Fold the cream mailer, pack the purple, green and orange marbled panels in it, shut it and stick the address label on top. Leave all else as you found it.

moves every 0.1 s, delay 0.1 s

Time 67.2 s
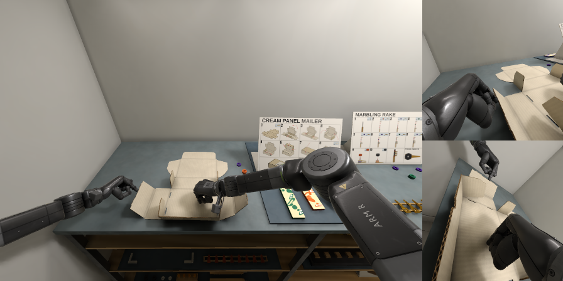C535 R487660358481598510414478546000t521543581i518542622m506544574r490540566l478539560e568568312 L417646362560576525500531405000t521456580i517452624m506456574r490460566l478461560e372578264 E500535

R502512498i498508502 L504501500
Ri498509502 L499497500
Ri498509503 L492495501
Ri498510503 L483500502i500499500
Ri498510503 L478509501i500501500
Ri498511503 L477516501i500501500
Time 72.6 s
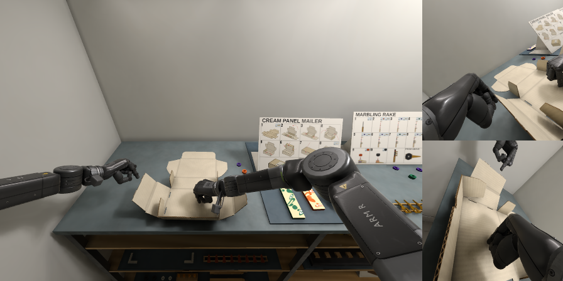C535 R487660358481598510414478546000t521544580i518545623m506544574r490540566l478539560e568568311 L422627365540589521467536413000t521456580i517452625m506456574r490460566l478461560e372556270 E500535

L507484506505514515500
L506487505504511511500
R502512498 L504493503502506506500
hold
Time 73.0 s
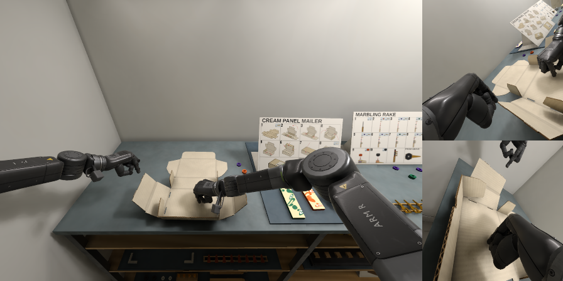C535 R487660358480598510414478546000t521544580i518545624m506544574r490540566l478539560e568568311 L424622367527594522447534422000t521456580i517452625m506456574r490460566l478461560e375548275 E500535

L501499501
Ri498511503
hold
Ri498513503
Ri498511503 L502499500
Ri498511503
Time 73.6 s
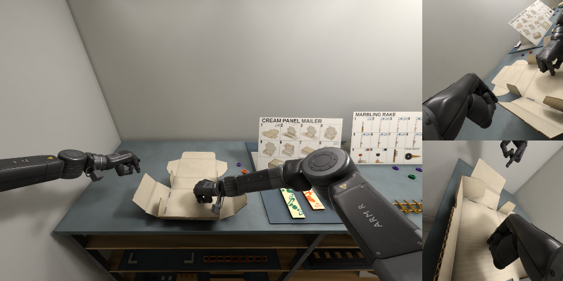C535 R487660358480598510414478546000t521544580i518545624m506544574r490540566l478539560e568568312 L424622367527594522446533423000t521456580i517452625m506456574r490460566l478461560e376548275 E500535

Ri498512503
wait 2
Ri498513503 Lt500500502i500497501
Lt499501515i498483504
Lt497517537i497463504
Lt495545541i498453499l501500500
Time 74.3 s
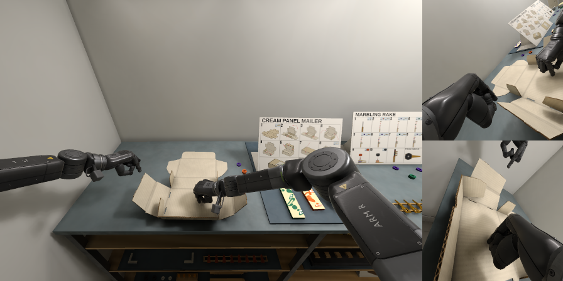C535 R487660358480598510414478546000t521544580i518546624m506544574r490540566l478539560e568568312 L424622367527594522446533423000t520456590i516441627m506456574r490460566l478461560e376547275 E500535

Ri497514504 Lt496551526i500466497
Li501476495
Lt499518498
Ri497515504 L501499501
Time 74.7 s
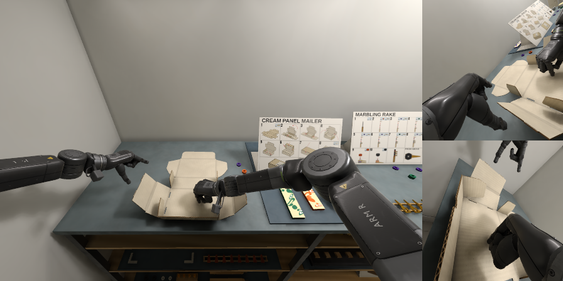C535 R487660358480598510414478546000t521544580i517546624m506544574r490540566l478539560e568568312 L424622367527594522446533423064t516507624i515400625m506456574r490460566l478461560e376547275 E500535

hold
Ri497515504
Ri498513503 Lt500501500
hold
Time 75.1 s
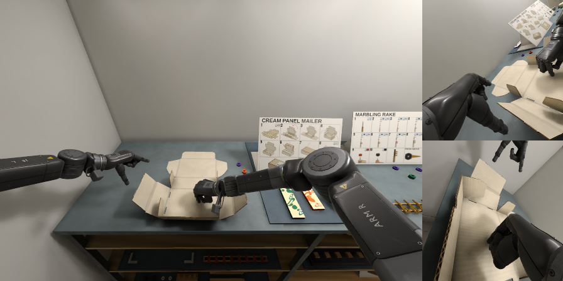C535 R487659358480598510414478546000t521544580i517547624m506544574r490540566l478539560e568568312 L424621367527594522446533423070t515512623i515397624m506456574r490460566l478461560e376547275 E500535

Ri497515504
Ri497516504 Lt500499500i500501500
L505502505501504503500t500493502i500506501
L513504512503510507500t500488502i500511501
R501512499i497515504 L520506519504515510500t500486501i500508499
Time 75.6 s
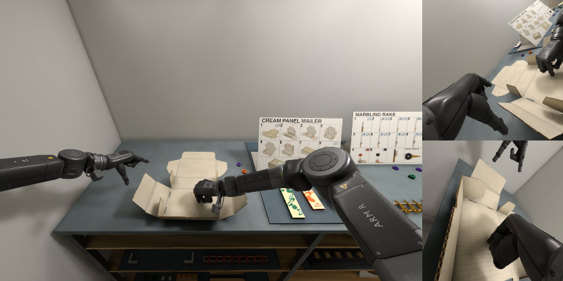C535 R487659358480598510414478546000t521544580i517547624m506544574r490540566l478539560e568568312 L424622367526594522445533424067t515511623i516401626m506456574r490460566l478461560e376547276 E500535

Ri498514503 L523506521505517511500
L523507521505517512500i499507499e521507526
Ri497516504 L522507519505517512500t500496498i500511500e521510525
L521507519505517512500t500491499i500513500
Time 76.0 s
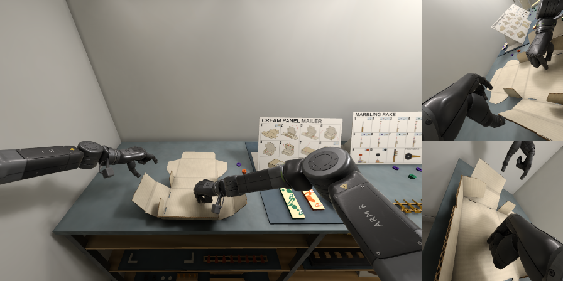C535 R487660358480598510414478546000t521544580i517547624m506544574r490540566l478539560e568568311 L432624374517596523425528440047t515496625i515411625m506456574r490460566l478461560e384549286 E500535

L521507518505517511500t500489500i500512500
Ri497517504 L521508518505517511500t500488500i500512500
L520511516505517510500t500489500i500505500
L519514515505517510500t500491500i500505500
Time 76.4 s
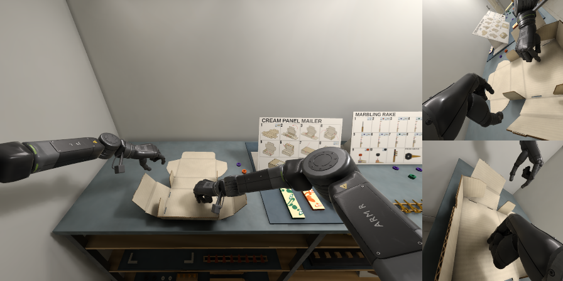C535 R487659358480598510414478546000t521544580i517547624m506544574r490540566l478539560e568568312 L440627381508596526410519460028t515485624i515427625m506457574r490460566l478461560e393552295 E500535

L517516513505517510500t500502500i500502500
L517518512506517509500t501492498i502514497m500500498r500500498l501500498
L516519511506517508500t500499500i500501500m500499500r500499500l501500500
L513521509505515507500t500496500m500500501
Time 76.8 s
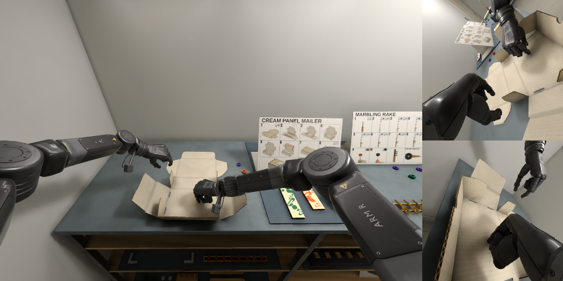C535 R487659358480598510414478545000t521544580i517547624m506544574r490540566l478539560e567568311 L447633387502595532402508484019t515479624i516434625m506457574r490460566l478461560e404557303 E500535

L510522507504512506500t500497500i499500500m500500501r500500501
L506524504503507504500t501482495i502518494m500500498r500500498l500500498
L503524502t499499500i499498500m500500499r500501500l500500499
Ri497516503 L500524502501501501500m500500501
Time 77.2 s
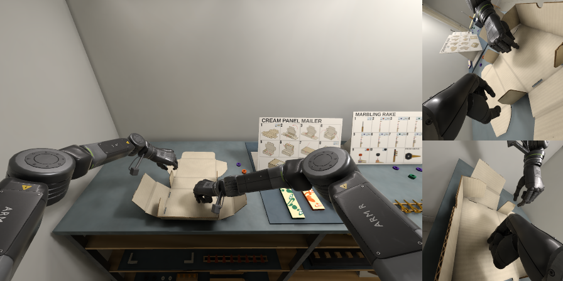C535 R487659358480598510414478545000t521544580i517547624m506544574r490540566l478539560e567568311 L451642389501593537400501501007t516470623i516440624m506456574r490460566l479461560e412565307 E500535

L500524501t499509503r500500501l500500501
Ri497519504 L500519501
Ri497514504 L500510500
Ri498512504
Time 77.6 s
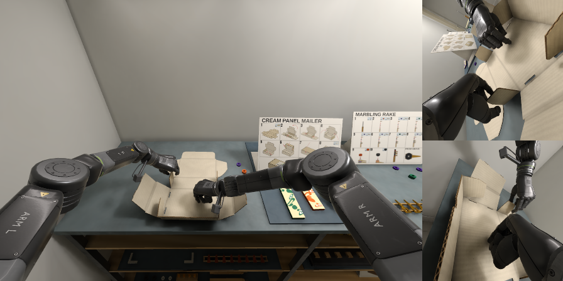C535 R487660358480598510414478545000t521544580i517548623m506544574r490540566l478539560e567568311 L451651390500593538400500502015t515474624i515432625m506456575r490460566l479461559e416572307 E500535

Ri498510503
Ri498509503
Ri498508503
Ri499507503
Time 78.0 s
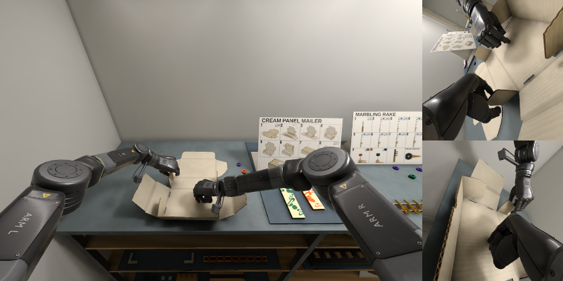C535 R487660358480598510414478545000t521544580i517548623m506544574r490540566l478539560e567568311 L451651390500593538400500502015t515475625i515432625m506456575r490460566l479461560e416573307 E500535

Ri499506502 L499499500
Ri498509503
Ri498508502
Ri498507503
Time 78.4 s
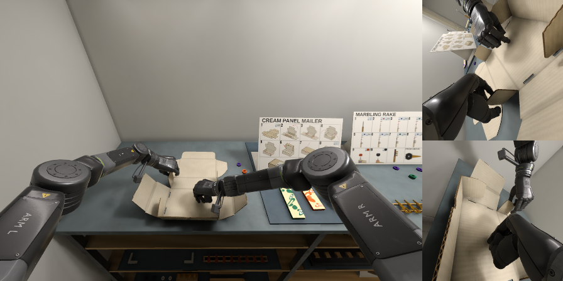C535 R487659358480598510414478546000t521544580i518546623m506544574r490540566l478539560e567568311 L451651390500593538400500502015t515475625i515432625m506456575r490460566l479461560e416573307 E500535

Ri499503501
R503512497i499505502
Ri500502501 Lt500495500i500502500
Ri499503501 Lt500493500i500504500
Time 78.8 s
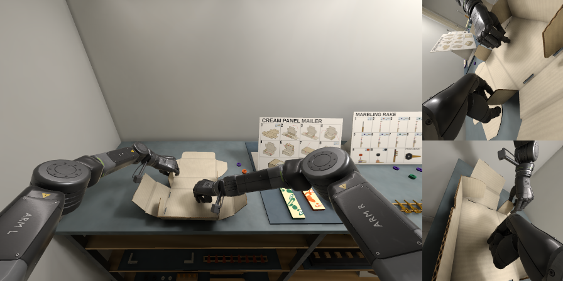C535 R487659358480598510414478546000t521544580i518546623m506544574r490540566l478539560e567568311 L451651390500593538400500502015t515475625i515432625m506456575r490460566l479461560e416573307 E500535

Ri500501501 Lt500493500
Ri500500499 Lt500494500i500504500
Ri500499500 Lt500495500i500504500
Lt500495500i500504501
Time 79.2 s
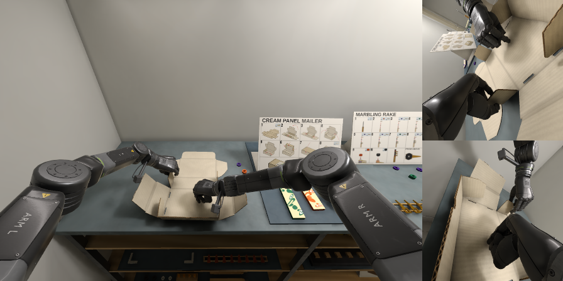C535 R487659358480597510414478546000t521544580i518545623m506544574r490540566l478539560e568568311 L451651390500593538400500502005t515466625i515437625m506456575r490460566l479461560e417573307 E500535

Lt500495500i500504500
Ri500500499 Lt500499500i501506500
Li501507500
Lt500500499
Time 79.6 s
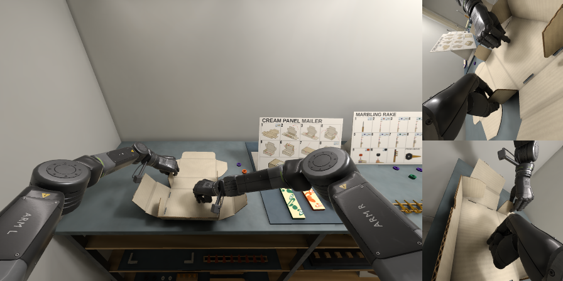C535 R487659358480597510414478546000t521544580i518544623m506544574r490540566l478539560e568568311 L451651390500593538400500502000t515464625i516442626m506456575r490460566l479461560e416573307 E500535

Ri500502501 Li501506499
Ri499503501 Lt501487496i502511496m500500498r500500499l500500499
Ri500498500 Lt503473489i504522488m500500497r500500497l501500498
Ri499500500 Lt505461480i507533478m500500497l501500497
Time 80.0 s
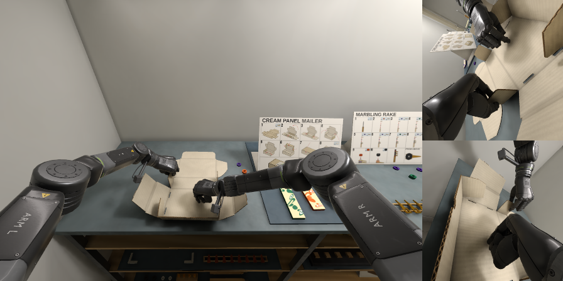C535 R487659358480598510414478546000t521544580i518545623m506544574r490540566l478539560e568568311 L451651390500593538400500502000t515463624i517449625m506456574r490460565l478461559e416573306 E500535

Ri500499500 Lt506460477i508534476m500500497r500500497
Ri501496498 Li507533477m500500497r500500497l501499497
Lm500500497r500500497
Ri501495498 Lm500500497r500500497l500500498
Lm500500497r500500497l500500498
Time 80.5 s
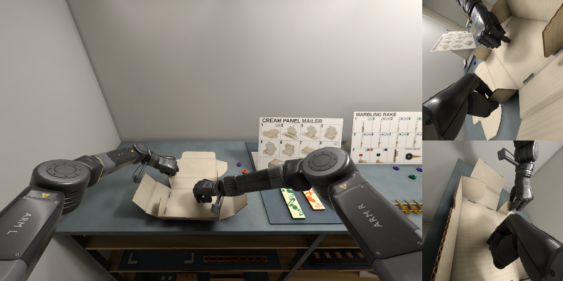C535 R487659358480597510414478546000t521544580i518544623m506544574r490540566l478539560e568568311 L451651389500593538400500502000t515461624i517450624m506455570r490460561l479460555e417573306 E500535

Ri501495498
Ri501494497 Lt506462478m500500497r500499498l500499498
hold
L501498498
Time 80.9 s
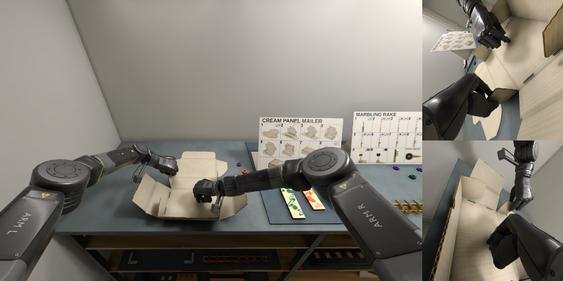C535 R487659358480597510414478546000t521544580i518543623m506544574r490540566l478539560e568568311 L451651389501593538400500502000t515460624i517449624m506455566r490460558l479460552e416573306 E500535

Lm500500497r500499499l500499499
Ri501494497
R505513495
Ri501493497 Lr499499499
hold
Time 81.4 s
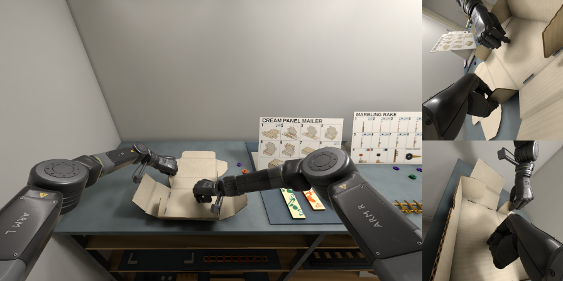C535 R486659358480597510414478546000t521544580i518543622m506544574r490540566l478539560e568568311 L451651389500593538400500501000t515460624i517449624m506455563r490459557l478459551e416572306 E500535

L501496495501500500500
L501491488502500500500
L501488481504500500500
Ri501495497 L501487478505500500500
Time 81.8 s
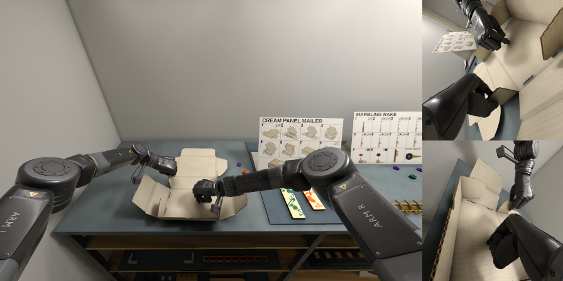C535 R486660357480597510414478546000t521544580i518541622m506544574r490540566l478539560e568568311 L451650387500592540400500501000t515460624i517449624m506455563r490458556l478459551e412570305 E500535

L501489477505500500500
L501490477504501500500
Ri499502501 L502492477504501500500
Ri499504503 L502495476504500500500
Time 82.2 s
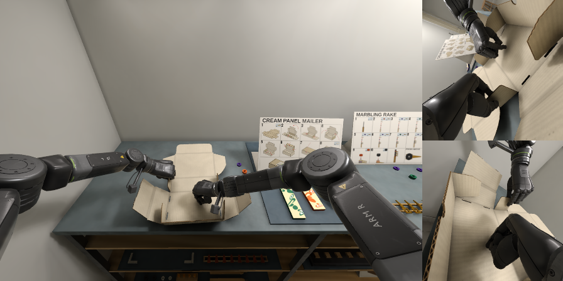C535 R486660357481598509414478546000t521544580i520533616m506544574r490540566l478539560e568568311 L451647379500589546400500501000t515460624i517449625m506455563r490458556l478459551e402563300 E500535

L502499476505500499500
R506510500 L502503476504500499500
R506510501i499506504 L502507477503501500500
R505511502i497512507 L502512478502501500500
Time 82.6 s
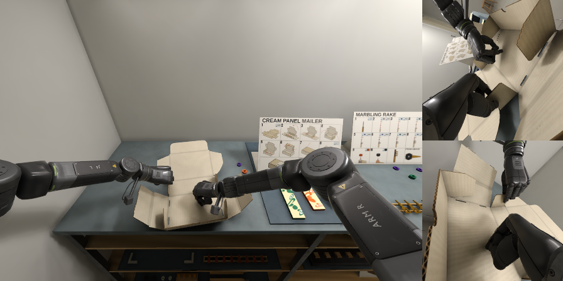C535 R487661356481598509414479546000t521543581i521530615m506544574r490540566l478539560e568568311 L451647372500585552400500500000t515460624i517449625m506455563r490458556l478459551e394561295 E500535

Ri499509506 L502516481501501500500
Ri499513508 L502520484500501500500
Ri498511507 L502520487
Ri496516509
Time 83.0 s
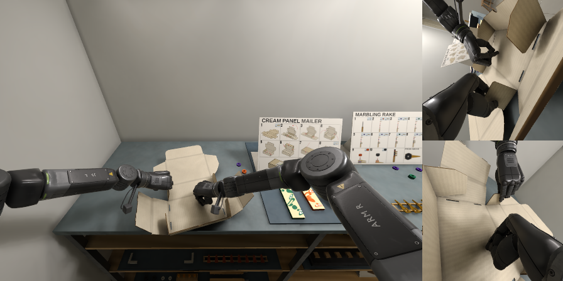C535 R487661357482598509414480546000t521542581i521528614m506544574r490540566l478539560e567568312 L450649369500582557400500499000t514460623i517448625m506455563r490458556l478459551e390563293 E500535

Ri496514509
Ri495518510
Ri496516510
Ri495520511
Ri495518510 L504513490
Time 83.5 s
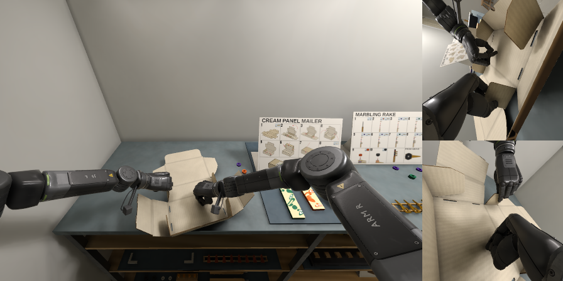C535 R487661357482598509413480546000t521543581i521529614m506544574r490540566l478539560e566568312 L450650368500583556400500499000t514460623i517448625m506455563r490458556l478459551e390564293 E500535

Ri494522511 L504514490
Ri495520511
Ri494521511 L503514490
Ri494522512
Ri494523512
Ri494524512 L503514489
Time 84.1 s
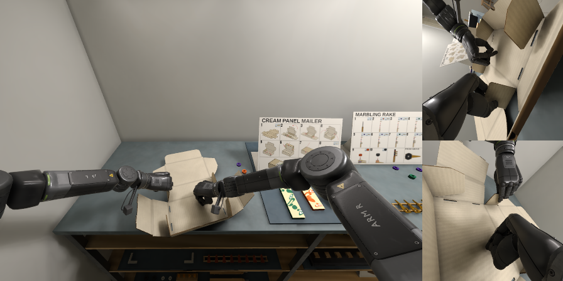C535 R487661357482598509413480546000t521543581i521529614m506544574r490540566l478539560e566568312 L450650369499583556400500499000t514460623i517448625m506455563r490458556l478459551e390564293 E500535

Ri493527512
Ri493528511
R499510501i493527510 L503512492
R499508502i493527509 L502508496
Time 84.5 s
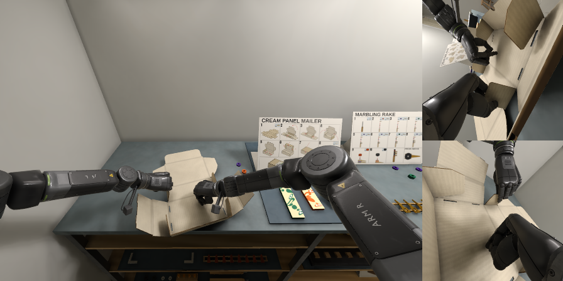C535 R487660357482598509413480546000t521542581i520533617m506544574r490540566l478539560e566567312 L450650369499582557400500499000t514460623i517448625m506455563r490458556l478459551e390564293 E500535

R497507503i493527508 L501506501497502500500
R497506503i493525506 L500503505497501500500
R496505503i494523505 L500502510497501500500
R495505504 L499500515497501500500
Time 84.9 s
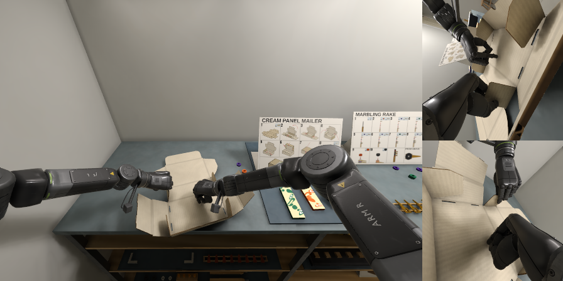C535 R487659358482598509413479546000t521543581i518545624m506544574r490540566l478539560e566567312 L450650369500584554400500499000t516460623i517448625m506455563r490458556l478459551e391564293 E500535

R494505505i495518502 L499500519497501500500
R493505505i495514501 L499500519497501500500
R493505504i495513501 L499500519497501500500
R493505504 L499500520497500500500
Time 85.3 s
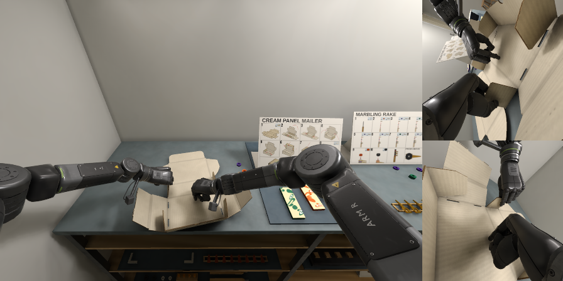C535 R485660360481598510414479546000t521544581i516557627m506544574r490540566l478539560e563566312 L449651376500586550400500500000t515459623i517448625m506455563r490458556l478459551e396566297 E500535

R493505503i496509500 L499500520497500500500
R493504503i497506500 L499500520497500500500
R494501501i497503500 L500500515
R497496499i498500499
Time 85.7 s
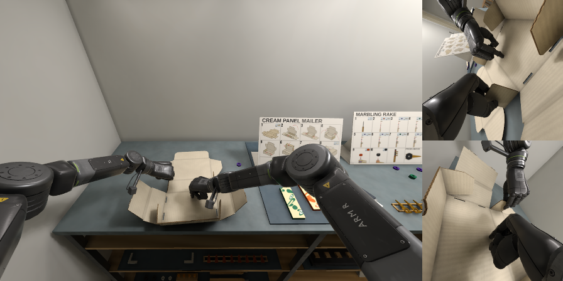C535 R482660362481598510414478546000t521544581i515562628m506544574r490540566l478539560e558566312 L449651383500589546400500500000t515459623i517448625m506455563r490458556l478459551e403569301 E500535

R499490498i498498499
R501486498i499497499 L500499499
R502487499i501492498
Ri501492498
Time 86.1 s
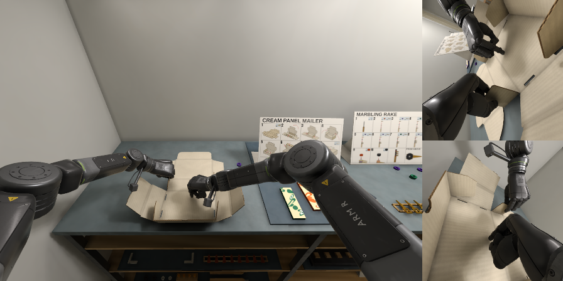C535 R481657362482598510413479546000t521544581i516556627m506544574r490540566l478539560e557563312 L449651385500589546400500500000t514459623i517448625m506455563r490458556l478459551e405570301 E500535

R501497499 L501499499
hold
hold
hold
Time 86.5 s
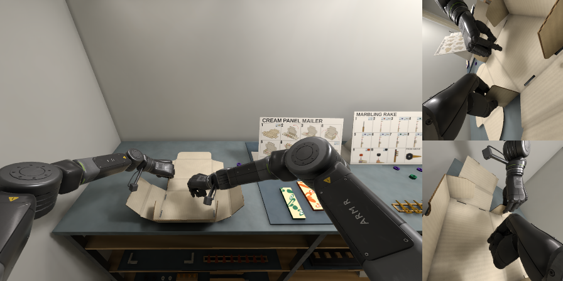C535 R481655362482598510413479546000t521544581i517548625m506544574r490540566l478539560e557562312 L449652385500589546400500500000t514459623i517448625m506455563r490458556l478459551e405570301 E500535

hold
R502499498
R503498497
hold
hold
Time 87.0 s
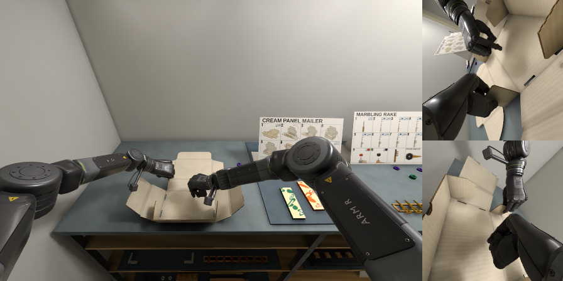C535 R482655361482598510413479546000t521544581i517548625m506544574r490540566l478539560e558562312 L449652385500589546400500500000t514459623i517448625m506455563r490458556l478459551e405570301 E500535

hold
R489503486501499503500
R479506476503498506500
R481511476503498505500
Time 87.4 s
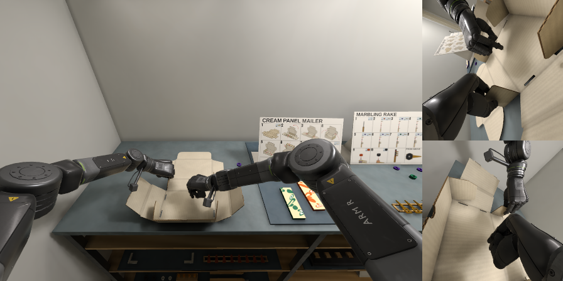C535 R479656358480597510414477545000t521544581i517548625m506544574r490540566l478539560e560563312 L449652385500589546400500500000t514459623i517448625m506455563r490458556l478459551e405570301 E500535

R491511488502499503500
R497513495
R499514497
R501512498
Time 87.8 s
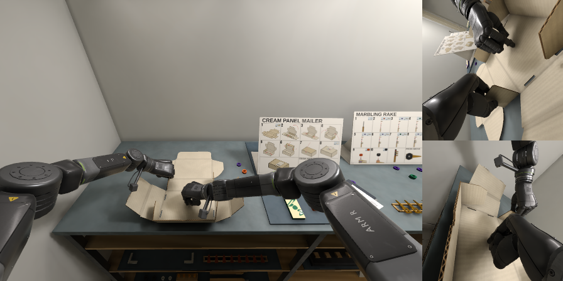C535 R474660355475596512414472543000t521544580i517546624m506544574r490540566l478539560e564575310 L449651385500589546400500500000t514459623i517448625m506455563r490458556l478459551e405570301 E500535

R502512497
Ri500503501
hold
hold
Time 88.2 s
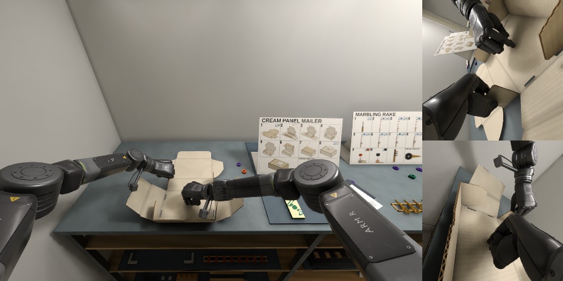C535 R474660355474596513414471543000t521544580i518546624m506544574r490540566l478539560e564576310 L449651386500589546400500500000t514459623i517448625m506455563r490458556l478459551e405570302 E500535

hold
R501513497i499504501
R501514497
hold
Ri499506502
Ri499507502
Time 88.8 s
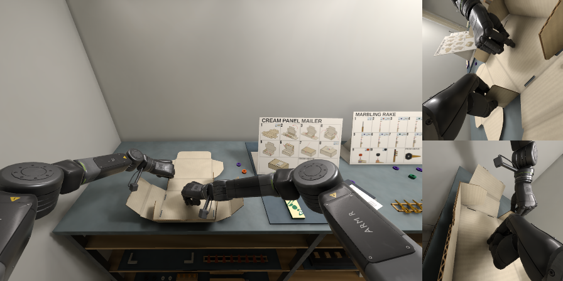C535 R474660355474596513414471543000t521543580i518545623m506544574r490540566l478539560e563576310 L449651386500589546400500500000t514459623i517448625m506455563r490458556l478459551e405570302 E500535

hold
Ri499506502
Ri499505502 Lt507466482i507533479r500499499
R502515497i499506502 Lt506471485i506529483
Ri499507502 L500500499501499500500t505474488i505526486
Ri498508502 L499500498t505476489i505523487
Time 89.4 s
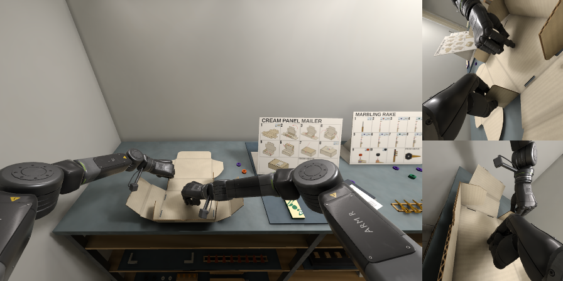C535 R474660356474596513414471543000t521544580i518545624m506544574r490540566l478539560e563576310 L449651386500589546400500500000t514459623i517448625m506455563r490457556l478459551e405570302 E500535

Ri499507502 L499499497502499500500t505478490i504522489
L498497495503499500500t505479491i504521490
Ri499507502 L498494491504500500500t505480492i504520491
L498492488505500500500t505481492
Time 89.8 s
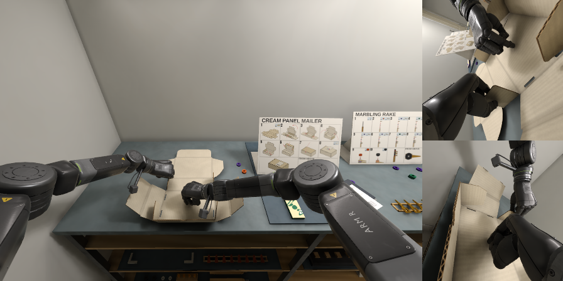C535 R474660355474596513414471543000t521544580i518546624m506544574r490540566l478539560e563576310 L448650385499587549400500498000t514459623i517448625m506455563r490457556l478459551e403569301 E500535

L498491485505500500500i504519491
L499492483504500500500t505481493
Ri498509503 L500493482
Ri498507503 L501495481
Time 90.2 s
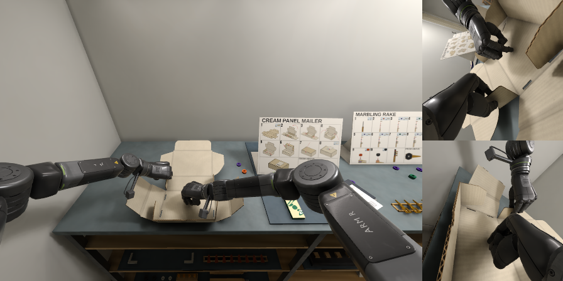C535 R474660355474596512414471543000t521544580i518546623m506544574r490540566l478539560e563576310 L448647380499584555400500498000t513460624i516448625m506455563r490457556l478459551e396566297 E500535

Ri498509504 L501496480t505482492
Ri498507503 L501498480i503518491
Ri499507502 L501500480
Ri498509502 L501502480
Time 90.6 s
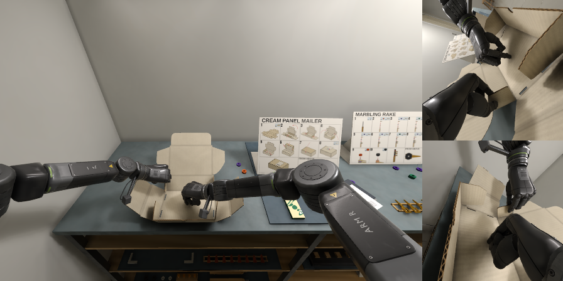C535 R474660355474596512414471543000t521544580i517546624m506544574r490540566l478539560e563576310 L448645374499583555400500498000t514460624i518448625m506455563r490457556l478459551e391562294 E500535

L501504481
Ri498512503 L501504487
Ri498509503
Ri498513504
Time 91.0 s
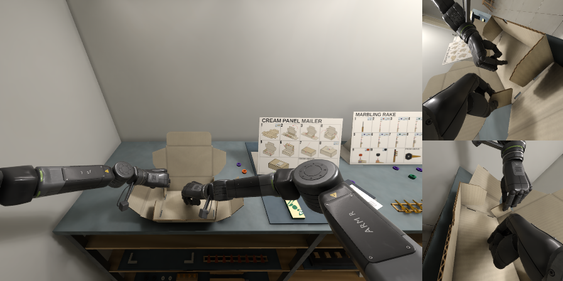C535 R474660356474596513414471543000t521544580i517547623m506544574r490540566l478539560e564576310 L448646369499583555400500498000t514460623i520447625m506455563r490457556l478459551e389560292 E500535

Ri499506502 Lt505482493i500519491
Ri499504502
Ri499503501 L501502495
Ri499502501 L499504491500501500500t507482493i503518492
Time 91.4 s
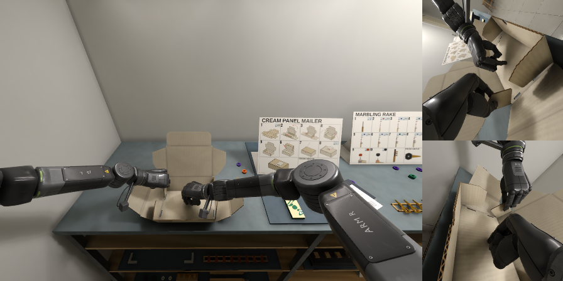C535 R474660356474596513414471543000t521544580i518547623m506544574r490540566l478539560e564576310 L448646368499584555400500498000t513460623i516447625m506455563r490457556l478459551e389560292 E500535

Ri500502501 L498506488
Ri499505502 L498508487
Ri500500501 L499510487499501501500
Ri499502501 L499512488
